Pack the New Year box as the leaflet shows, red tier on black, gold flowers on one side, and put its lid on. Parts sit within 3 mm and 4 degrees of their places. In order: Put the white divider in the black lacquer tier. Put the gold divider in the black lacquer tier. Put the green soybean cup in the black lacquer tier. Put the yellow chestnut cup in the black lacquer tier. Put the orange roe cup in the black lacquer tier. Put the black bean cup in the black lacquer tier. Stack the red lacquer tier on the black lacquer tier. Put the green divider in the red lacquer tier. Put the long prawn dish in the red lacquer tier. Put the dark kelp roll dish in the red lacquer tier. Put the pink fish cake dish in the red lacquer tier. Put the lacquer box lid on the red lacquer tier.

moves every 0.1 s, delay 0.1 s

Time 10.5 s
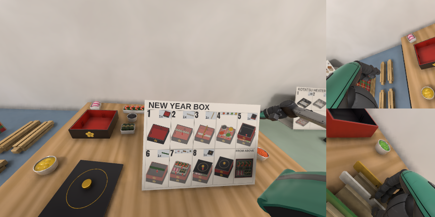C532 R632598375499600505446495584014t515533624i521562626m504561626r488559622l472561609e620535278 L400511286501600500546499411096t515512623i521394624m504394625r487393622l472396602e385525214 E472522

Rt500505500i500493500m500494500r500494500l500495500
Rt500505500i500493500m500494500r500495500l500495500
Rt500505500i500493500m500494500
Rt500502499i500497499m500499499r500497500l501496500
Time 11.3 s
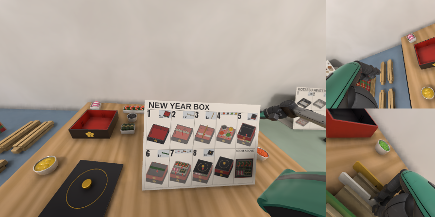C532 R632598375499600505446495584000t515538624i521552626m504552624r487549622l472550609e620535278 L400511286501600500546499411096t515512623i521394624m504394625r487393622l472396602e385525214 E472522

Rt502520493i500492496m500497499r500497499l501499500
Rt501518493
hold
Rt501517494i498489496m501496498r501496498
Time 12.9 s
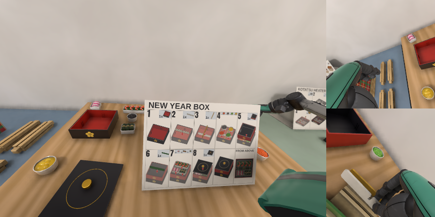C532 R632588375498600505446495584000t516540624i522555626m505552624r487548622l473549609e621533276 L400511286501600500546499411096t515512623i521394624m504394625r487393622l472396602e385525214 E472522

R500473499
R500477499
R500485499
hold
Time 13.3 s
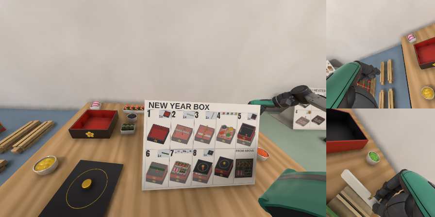C532 R632578375498600505446495584000t516540624i522555626m505552624r487548622l473549609e621532276 L400511286501600500546499411096t515512623i521394624m504394625r487393622l472396602e385525214 E472522

hold
hold
B500502497
B499509487
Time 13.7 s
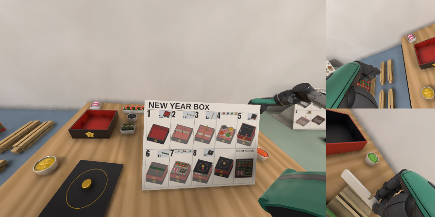C532 R632578375498600505446495584000t516540624i522555626m505552624r487548622l473549609e621532276 L400511286501600500546499411096t515512623i521394624m504394625r487393622l472396602e385525214 E472522

B499520471
B499532456
B499541443
Rt499516494m500495498 B499548433
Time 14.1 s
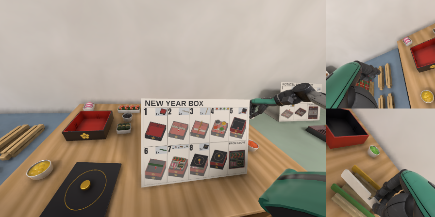C532 R632578375498600505446495584000t516540624i522555626m505552624r487548622l473549609e620532279 L400511286500600500546499411096t515512623i521394624m504394625r487393622l472396602e386525213 E472522

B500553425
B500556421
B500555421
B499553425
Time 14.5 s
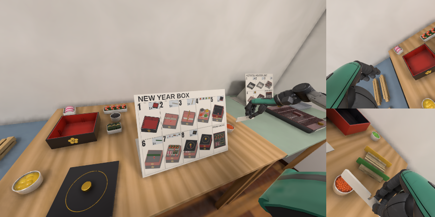C532 R632578375498600505446495584000t516539624i522555626m504551625r487548622l473549609e621532276 L400511286501600500546499411096t515512623i521394624m504394625r487393622l472396602e385525214 E472522

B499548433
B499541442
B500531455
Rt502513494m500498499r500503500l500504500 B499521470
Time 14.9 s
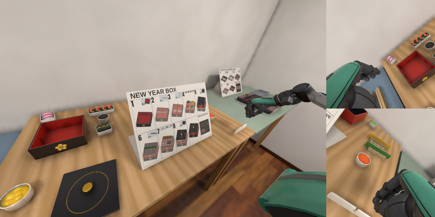C532 R633577375498600505446495584000t515544623i522551625m504550624r488546621l473549609e621532276 L400511286501600500546499411096t515512623i521394624m504394625r487393622l472396602e385525215 E472522

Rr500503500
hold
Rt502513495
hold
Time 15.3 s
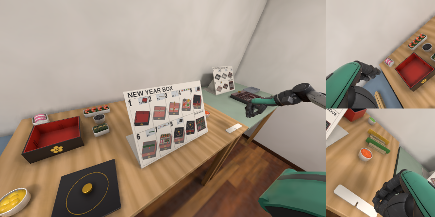C532 R632578375498600505446495584000t515544623i522551625m504550624r488549621l473553609e620532276 L400511286501600500546499411096t515512623i521394624m504394625r487393622l472396602e384525214 E472522

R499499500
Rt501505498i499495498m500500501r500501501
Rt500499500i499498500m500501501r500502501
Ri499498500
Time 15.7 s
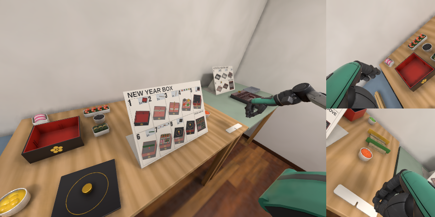C532 R632577375498600505446495584000t515543623i522552626m504551625r488550621l473553609e621532276 L400511286501600500546499411096t515512623i521394624m504394625r487393622l472396602e385525214 E472522

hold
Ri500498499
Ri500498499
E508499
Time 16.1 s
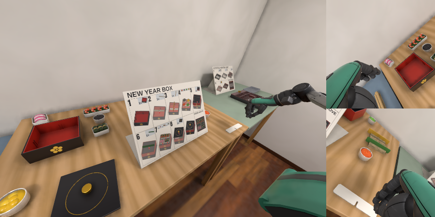C532 R632578375498600505446495584000t514541623i521551626m504551625r488550622l473553609e621532276 L400511286501600500546499411096t515512623i521394624m504394625r487393622l472396602e385525214 E472522

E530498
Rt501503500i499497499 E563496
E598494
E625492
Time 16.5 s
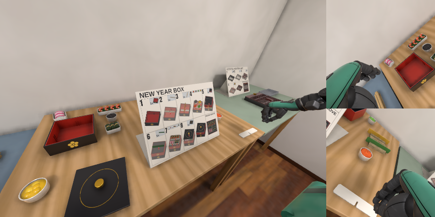C532 R657578349499600505462495593000t514542624i521552626m504551625r488550622l473553609e628532253 L413511304501600500529499404096t515512623i521394624m504394625r487393622l472396602e384525236 E483521

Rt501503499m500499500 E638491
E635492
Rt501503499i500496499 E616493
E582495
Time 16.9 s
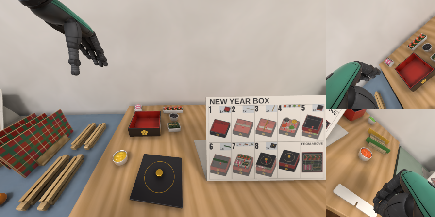C530 R698578252502600505515495599000t514542624i521552626m504550625r488550622l473553609e624533185 L464512338500600499476499403096t515512623i521394624m504394625r487393622l472396602e405526294 E514519

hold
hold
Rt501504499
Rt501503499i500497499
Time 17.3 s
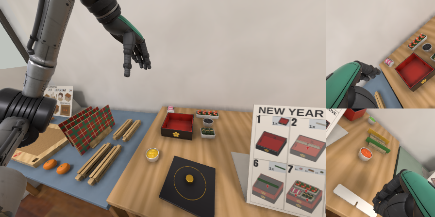C529 R699579221503600504530495595000t514542624i521551626m504550625r488550622l473553609e616534167 L482512342500600499461499408096t515512623i521394624m504394625r487393622l472396602e417527308 E523519

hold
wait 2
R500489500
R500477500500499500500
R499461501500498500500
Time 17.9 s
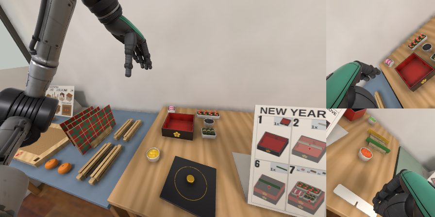C529 R699576221503600504530495595000t515542624i522551626m504550625r488550622l473553609e616534167 L482512342500600499461499408096t515512623i521394624m504394625r487393622l472396602e417527308 E523519

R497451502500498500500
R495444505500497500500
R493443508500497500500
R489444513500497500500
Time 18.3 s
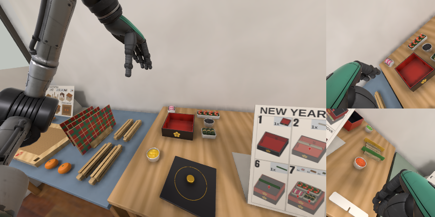C529 R698557222503600505527495596000t515542624i522551626m504550625r488551622l473553609e618534172 L482512342500600499461499408096t515512623i521394624m504394625r487393622l472396602e417527309 E523519

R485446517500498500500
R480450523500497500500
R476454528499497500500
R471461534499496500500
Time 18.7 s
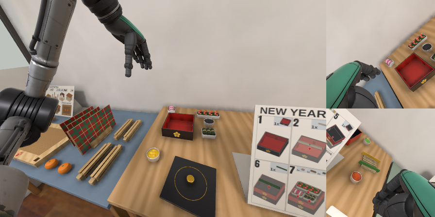C529 R693539228503600505524494597000t515542624i522551626m504550625r488551622l473553609e621534180 L482512342500600499461499408096t515512623i521394624m504394625r487393622l472396602e417527309 E523519

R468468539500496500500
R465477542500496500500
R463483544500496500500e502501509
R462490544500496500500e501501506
